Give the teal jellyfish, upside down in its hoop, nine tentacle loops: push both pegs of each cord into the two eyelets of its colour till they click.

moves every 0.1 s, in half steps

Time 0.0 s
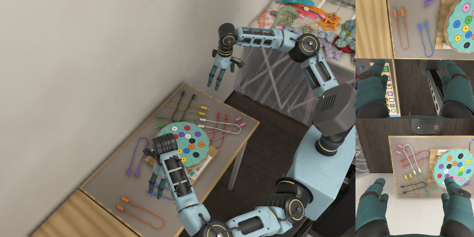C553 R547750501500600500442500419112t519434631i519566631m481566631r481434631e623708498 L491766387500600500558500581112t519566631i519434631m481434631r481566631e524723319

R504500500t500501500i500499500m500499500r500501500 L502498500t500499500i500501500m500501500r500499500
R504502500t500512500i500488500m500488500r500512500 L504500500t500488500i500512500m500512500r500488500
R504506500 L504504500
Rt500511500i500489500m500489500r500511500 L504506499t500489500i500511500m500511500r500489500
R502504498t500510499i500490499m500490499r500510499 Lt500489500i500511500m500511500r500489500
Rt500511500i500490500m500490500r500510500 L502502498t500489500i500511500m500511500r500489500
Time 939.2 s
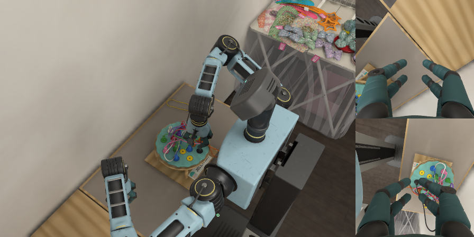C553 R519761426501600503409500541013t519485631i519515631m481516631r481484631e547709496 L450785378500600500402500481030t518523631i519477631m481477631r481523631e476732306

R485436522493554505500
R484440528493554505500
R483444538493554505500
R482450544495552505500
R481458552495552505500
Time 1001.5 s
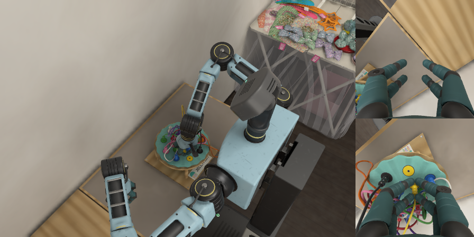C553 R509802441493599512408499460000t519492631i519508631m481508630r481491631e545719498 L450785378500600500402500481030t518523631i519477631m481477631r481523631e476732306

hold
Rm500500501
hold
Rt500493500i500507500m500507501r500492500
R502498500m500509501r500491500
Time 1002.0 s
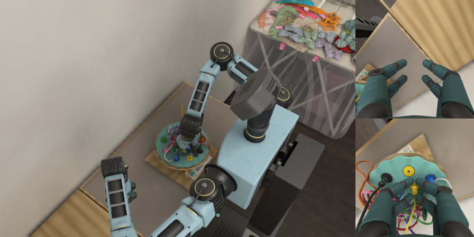C553 R509802441494599511408499460005t519489631i519511631m481511631r481488631e545719498 L450785378500600500402500481030t518523631i519477631m481477631r481523631e476732306

R502496500m500509500r500494500
R502494500m500503500r500498500
R504494500r500501500
hold
hold
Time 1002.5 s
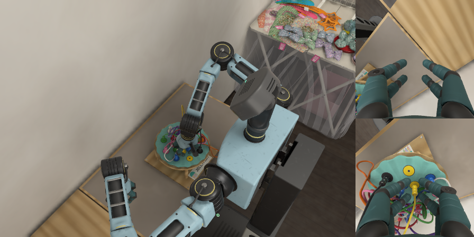C553 R509801441494599511408499460013t519485631i519515631m481516632r481485631e545719498 L450785378500600500402500481030t518523631i519477631m481477631r481523631e476732306

R502498500
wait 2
R502500502498500500500
R501500504493500495500
R501500506487500492500
R501500506489500493500
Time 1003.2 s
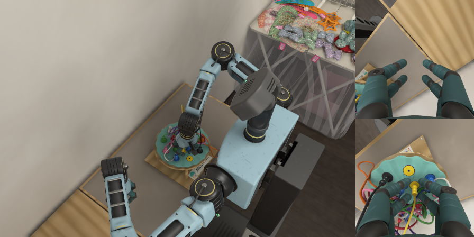C553 R509801441496600508408499460013t519485631i519515631m481516632r481485631e546720499 L450785378500600500402500481030t518523631i519477631m481477631r481523631e476732306

hold
hold
Rt500506500i500495500m500494500r500505500
hold
Rm500494500r500505500
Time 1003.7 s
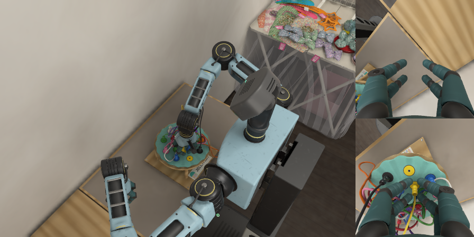C553 R508801441498600505408500460005t519490631i519511631m481512632r481488631e547720500 L450785378500600500402500481030t518523631i519477631m481477631r481523631e476732306

Rt500506499i500495500m500494499r500505500
Rt500506500i500495500m500494499r500505500
Ri500495500m500494499r500505500
Rt500505500i500495500m500494499r500505500
Rt500505499i500494499m500493499r500506499
Rt500505499i500493499m500497499r500502499
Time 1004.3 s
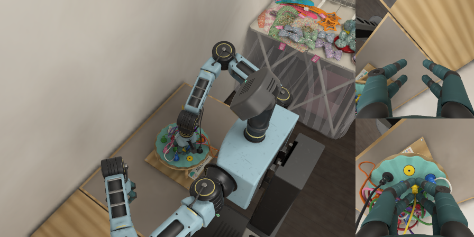C553 R508801442497600506408500460000t519496632i519508633m481509633r481492632e547720500 L450785378500600500402500481030t518523631i519477631m481477631r481523631e476732306

R502500500i500492499
R502502500t500510495i500484492m500483492r500515493
R504508499498500500500t500522487i500468479m500467480r500532481
R504514499t500531476i500457461m500455462r500544463
R504526497t500533473i500454456m500453456r500547457
R506534497498500498500i500455456m500453456r500546457
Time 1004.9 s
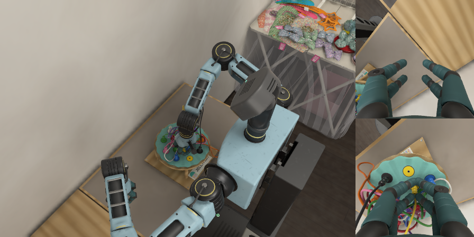C553 R508802441497600505408499460000t519498631i519507632m481508632r481493632e547721500 L450785378500600500402500481030t518523631i519477631m481477631r481523631e476732306

R506536499t500532475
R504530500
R504514500t500529478i500456460m500456461r500544462
R504502500t500526481i500460466m500459467r500540468
R504500502t500523485i500463472m500463473r500536474
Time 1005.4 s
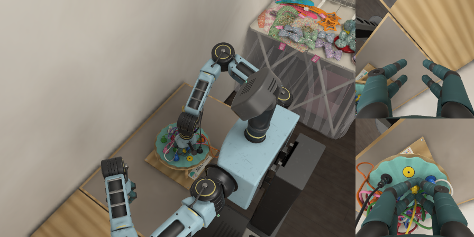C553 R508803441497600506408500460000t519498630i519507633m481508632r481493631e546722500 L450785378500600500402500481030t518523631i519477631m481477631r481523631e475732306

R504500500t500520488i500468478m500467479r500532480
Rt500519489i500469479m500469480r500531481
Rt500520488i500468478m500467479r500532480
Ri500467477m500466478r500533479
Rt500521487i500466476m500465477r500534478
Rt500522486i500465475m500464475r500535476
Rt500523485i500464474r500536475
Ri500463473m500463473r500537474
Rt500524484i500463471m500462472r500537473
Rt500525483i500462470m500461471r500538472
Ri500461469m500460470r500539471
Rt500526482i500460468m500459468r500540469
Ri500460467m500459467r500540468
Rt500527481i500459466m500458466r500541467
Rt500528480i500458464m500457465r500542466
Rt500528479i500458463m500457463r500543464
Rt500529479i500457462m500456463
Rt500529478i500456461m500455461r500544462
Rt500530477i500456459m500455460r500544461
Ri500455458m500454459r500545460
Rt500531476i500455456m500454457r500546458
Ri500454455m500453456r500546457
hold
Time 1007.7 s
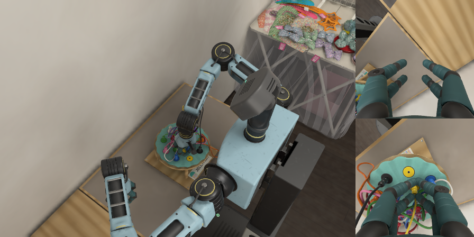C553 R508803441498600505408500460000t519498630i519507632m481508632r481493632e547722500 L450785378500600500402500481030t518523631i519477631m481477631r481523631e476732306

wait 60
R504500500t500529478i500456460m500456460r500544461
R504496500t500515489i500471479m500470479r500529480
R504492500t500496498i500496494m500495495r500505495
R504490499t500487501i500508499m500507499r500493500
R507484491m500507499r500492500
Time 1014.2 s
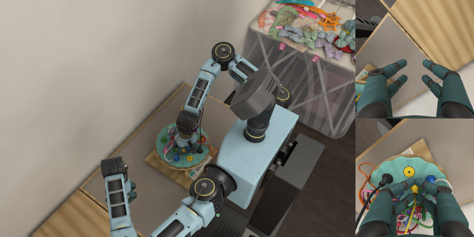C553 R509802441498600504408500460002t519491630i519509630m481510631r481490631e547721500 L450785378500600500402500481030t518523631i519477631m481477631r481523631e476732306

R512474481m500508500r500491501
R518460468m500504500r500495500
R522444456i500502500m500501500r500499500
R526428449
R527418443
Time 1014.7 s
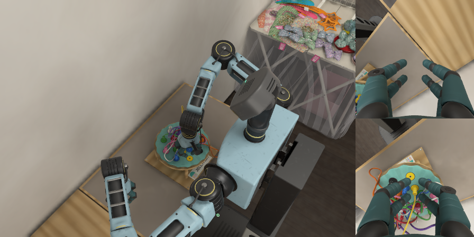C553 R512792434498600505408500460013t519485631i519515631m481515631r481484631e545718498 L450785378500600500402500481030t518523631i519477631m481477631r481523631e476732306

R529418443
R527424447
R521446462e491470477
hold
hold
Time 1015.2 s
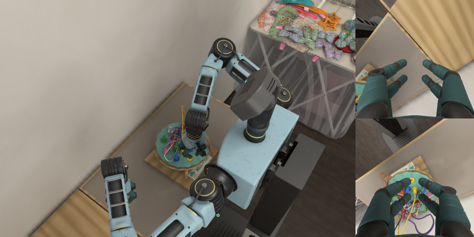C553 R515781426498600505408500460013t519485631i519515631m481515631r481485631e543711493 L450785378500600500402500481030t518523631i519477631m481477631r481523631e476732306

hold
hold
hold
R502476500500504500500
R500454500498510500500
R496436501498524500500
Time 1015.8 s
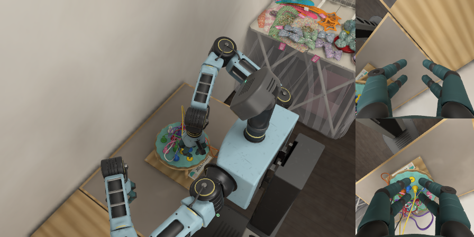C553 R515777426499600504407500463013t519485631i519515631m481515631r481485631e544710493 L450785378500600500402500481030t518523631i519477631m481477631r481523631e476732306

R494430503498536500500
R491432507498546500500
R491434511496550500500
R488440517496552500500
R487442523496552500500
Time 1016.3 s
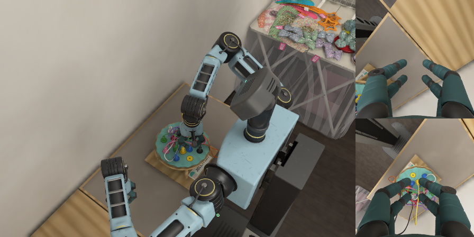C553 R513765427500600502401500489013t519485631i519515631m481515631r481485631e547705494 L450785378500600500402500481030t518523631i519477631m481477631r481523631e476732306

R486448529496552500500e527474511
R485452536496552500500
R482458544496552501500
R482464550496552501500
R481470554498552502500
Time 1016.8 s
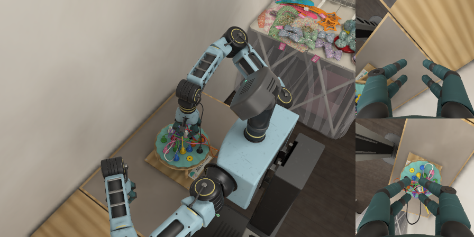C553 R509756434500600499403500524013t519485631i519515631m481515631r481485631e553701497 L450785378500600500402500481030t518523631i519477631m481477631r481523631e476732306

R483476558498552502500
R482482562498552502500
R482488562498552502500
R482492564498554502500
R482494564498554502500e532498520
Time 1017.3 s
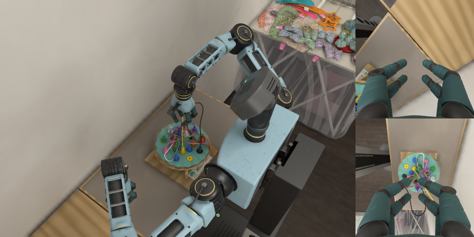C553 R505753447499600497419501559013t519485631i519515631m481515631r481485631e559701502 L450785378500600500402500481030t518523631i519477631m481477631r481523631e476732306

R484494567498552504500
R484494567498552504500
R486494567498552504500
R490496567498552504500
R492496567500552504500
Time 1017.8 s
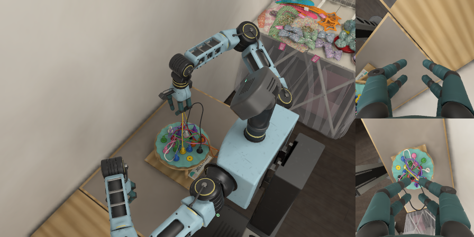C553 R501752458496600496441501581013t519485631i519515631m481515631r481485631e565701506 L450785378500600500402500481030t518523631i519477631m481477631r481523631e476732306

R496498568500552504500
R498500568500552504500
R502502569500552504500
R504504569500552504500e535502514
R508506569500554504500e537500513
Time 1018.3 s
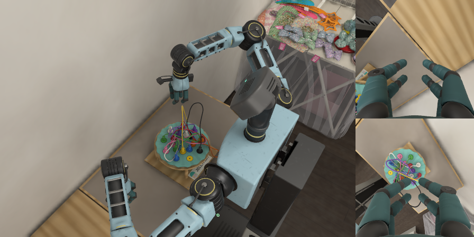C553 R500752473492600497476501597013t519485631i519515631m481515631r481485631e572702509 L450785378500600500402500481030t518523631i519477631m481477631r481523631e476732306

R510506568500554504500
R514508568500552504500
R518510567501552504500
R520512565501552504500
R522512563502552502500
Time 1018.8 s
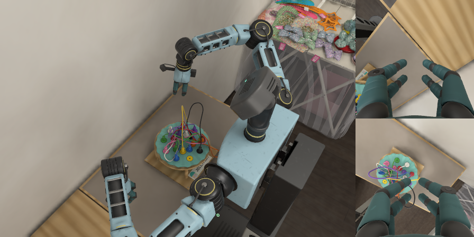C553 R503754486489599501512501599013t519485631i519515631m481515631r481485631e580703512 L450785378500600500402500481030t518523631i519477631m481477631r481523631e476732306

R524514563502552502500
R526514564502552502500
R527514562501552504500
R525514558501546504500
R524512551502540502500
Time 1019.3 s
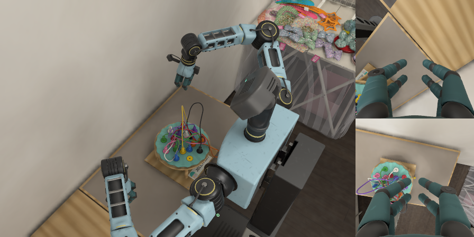C553 R507757498488599505544501590013t519485631i519515631m481515631r481485631e587706514 L450785378500600500402500481030t518523631i519477631m481477631r481523631e476732306

R518508536502526502500
hold
R505502509502506500500
hold
hold
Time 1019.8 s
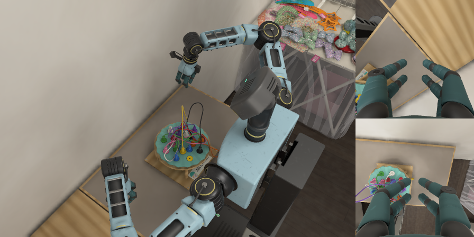C553 R508758502488599507552500586013t519485631i519515631m481515631r481485631e590707515 L450785378500600500402500481030t518523631i519477631m481477631r481523631e476732306

hold
R508520503497510494500e494498499
R511540507493520489500e488504501
R515558512488530482500e482510502
R516566516486538480500
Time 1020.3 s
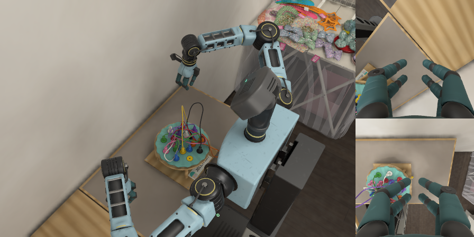C553 R510764503495600504560500580013t519485631i519515631m481515631r481485631e588708515 L450785378500600500402500481030t518523631i519477631m481477631r481523631e476732306

R516570516484542480500
R518570518482544480500
R518572516480544479500
R520572515478544479500
R518572514478544481500
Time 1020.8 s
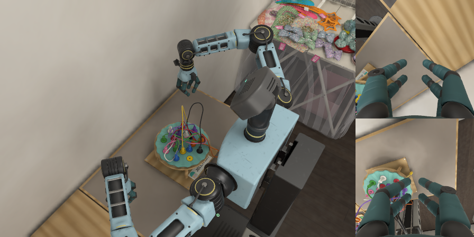C553 R513778506508599490581499559013t519485631i519515631m481515631r481485631e585713516 L450785378500600500402500481030t518523631i519477631m481477631r481523631e476732306

R519572512478544483500
R519572510478544485500
R519572506475544487500
R518572502475544487500e497534506
R516574500473544489500e497538506
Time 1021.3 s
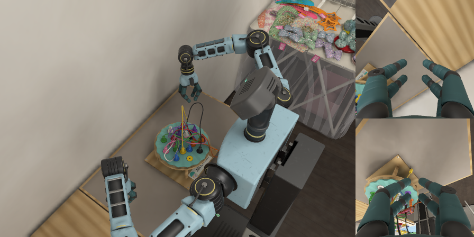C553 R516792507513595471594497533013t519485631i519515631m481515631r481485631e584720518 L450785378500600500402500481030t518523631i519477631m481477631r481523631e476732306

R515574496473542491500e500534504
R513574492473544493500e505540505
R513572490472544495500
R512570485472544497500
R512570483472544497500
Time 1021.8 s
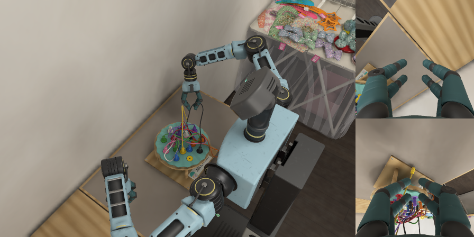C553 R518806505506587451600496505013t519485631i519515631m481515631r481485631e584728519 L450785378500600500402500481030t518523631i519477631m481477631r481523631e476732306

R511570479472544499500
R509570477472544501500
R507570473473542503500
R503566472477534503500
R501558472484524502500
